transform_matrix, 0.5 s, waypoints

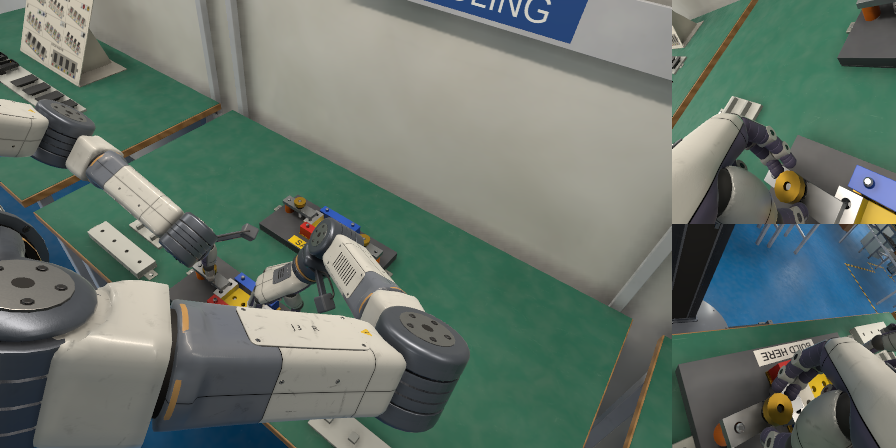R 415 -106 80, 0 0 -100, -64 77 0, 33, tips 15 23 124, 24 71 126, 7 71 125, -10 40 66, -21 39 60. L 416 91 79, 0 0 -100, -58 -82 0, 33, tips 16 -23 124, 24 -71 126, 7 -71 125, -10 -40 66, -22 -39 60. Base. Camera 74 -478 832, 58 42 -70, 62 -78 4
right matrix: -0.769 -0.639 -0.003 0.415 -0.639 0.769 0.000 -0.106 0.002 0.002 -1.000 0.080; gripper: 0.033; thumb: 0.015 0.023 0.124; index: 0.024 0.071 0.126; middle: 0.007 0.071 0.125; ring: -0.010 0.040 0.066; little: -0.021 0.039 0.060
left matrix: 0.817 -0.576 -0.005 0.416 -0.576 -0.817 -0.002 0.091 -0.003 0.005 -1.000 0.079; gripper: 0.033; thumb: 0.016 -0.023 0.124; index: 0.024 -0.071 0.126; middle: 0.007 -0.071 0.125; ring: -0.010 -0.040 0.066; little: -0.022 -0.039 0.060
base: 0.000 0.000 0.000

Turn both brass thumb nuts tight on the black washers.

right matrix: -0.948 -0.319 -0.003 0.415 -0.319 0.948 0.001 -0.107 0.003 0.002 -1.000 0.079; gripper: 0.010; thumb: 0.015 0.030 0.124; index: 0.023 0.063 0.125; middle: 0.007 0.065 0.125; ring: -0.010 0.040 0.065; little: -0.022 0.040 0.058
left matrix: 0.561 -0.828 -0.003 0.416 -0.828 -0.561 -0.001 0.091 -0.001 0.003 -1.000 0.079; gripper: 0.022; thumb: 0.015 -0.024 0.125; index: 0.024 -0.059 0.126; middle: 0.007 -0.065 0.125; little: -0.021 -0.039 0.060
